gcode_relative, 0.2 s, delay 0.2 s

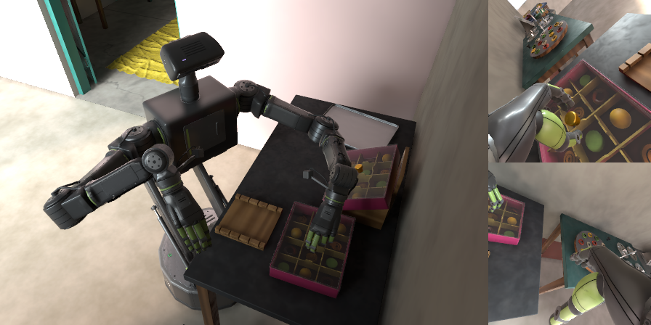R 425 -252 237, 0 0 -100, 100 0 0, 96, tips 15 -12 123, 21 106 124, 4 106 125, -13 107 122, -28 104 102. L 577 80 70, -1 -3 -100, -38 92 -2, 46, tips 15 -21 124, 24 -81 126, 6 -81 126, -10 -40 66, -21 -39 60. Base. Camera 986 -503 1053, -58 44 -69, 61 79 -2

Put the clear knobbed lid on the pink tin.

T1 G91 G1 X0.3 Y0.7 Z0.0
T2 G91 G1 X0.7 Y0.0 Z7.1 A-0.3 B0.2 C0.0 S83.2
T2 M100 (thumb) 0.2 6.3 -1.4
